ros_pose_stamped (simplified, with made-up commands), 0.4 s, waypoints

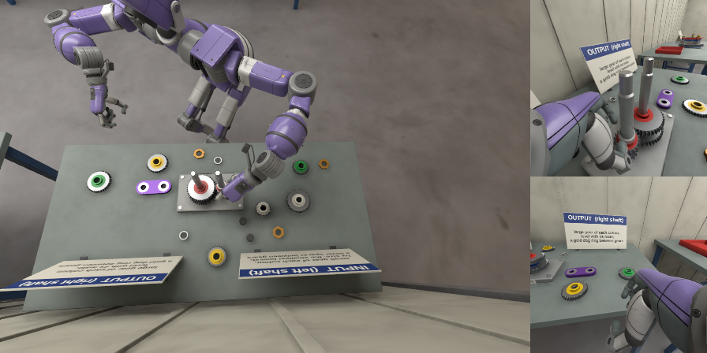R 437 -15 95, -12 46 -88, 97 24 -1, 28, tips 16 17 107, 16 77 107, 6 43 74, -10 40 66. L 398 467 94, 2 -48 -88, -100 -4 0, 23, tips 18 -20 107, 17 -72 108, 7 -45 63, -11 -43 56. Base. Camera 559 708 944, -31 -17 -93, -61 79 6
right_pose: {position: {x: 0.4374, y: -0.0154, z: 0.0946}, orientation: {x: -0.597, y: -0.763, z: -0.150, w: 0.196}}
right_gripper: {position: 0.0280}
right_thumb: {thumb_x: 0.0162, thumb_y: 0.0170, thumb_z: 0.1066}
right_index: {index_x: 0.0161, index_y: 0.0767, index_z: 0.1071}
right_middle: {middle_x: 0.0061, middle_y: 0.0432, middle_z: 0.0739}
right_ring: {ring_x: -0.0099, ring_y: 0.0403, ring_z: 0.0658}
left_pose: {position: {x: 0.3983, y: 0.4672, z: 0.0942}, orientation: {x: 0.697, y: -0.672, z: 0.181, w: 0.173}}
left_gripper: {position: 0.0229}
left_thumb: {thumb_x: 0.0183, thumb_y: -0.0205, thumb_z: 0.1069}
left_index: {index_x: 0.0173, index_y: -0.0718, index_z: 0.1082}
left_middle: {middle_x: 0.0066, middle_y: -0.0450, middle_z: 0.0628}
left_ring: {ring_x: -0.0107, ring_y: -0.0432, ring_z: 0.0561}
base: {forward: 0.0000, left: 0.0000, turn_left: 0.000}

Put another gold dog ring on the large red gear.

right_pose: {position: {x: 0.4374, y: -0.0153, z: 0.0945}, orientation: {x: -0.597, y: -0.763, z: -0.150, w: 0.196}}
right_gripper: {position: 0.0281}
right_thumb: {thumb_x: 0.0163, thumb_y: 0.0170, thumb_z: 0.1066}
right_index: {index_x: 0.0162, index_y: 0.0763, index_z: 0.1071}
right_middle: {middle_x: 0.0061, middle_y: 0.0433, middle_z: 0.0737}
right_ring: {ring_x: -0.0099, ring_y: 0.0403, ring_z: 0.0659}
left_pose: {position: {x: 0.3969, y: 0.5021, z: 0.1040}, orientation: {x: 0.697, y: -0.672, z: 0.180, w: 0.173}}
left_gripper: {position: 0.0273}
left_thumb: {thumb_x: 0.0165, thumb_y: -0.0173, thumb_z: 0.1068}
left_index: {index_x: 0.0165, index_y: -0.0758, index_z: 0.1082}
left_middle: {middle_x: 0.0066, middle_y: -0.0441, middle_z: 0.0730}
left_ring: {ring_x: -0.0097, ring_y: -0.0414, ring_z: 0.0649}
base: {forward: 0.0001, left: 0.0000, turn_left: 0.000}
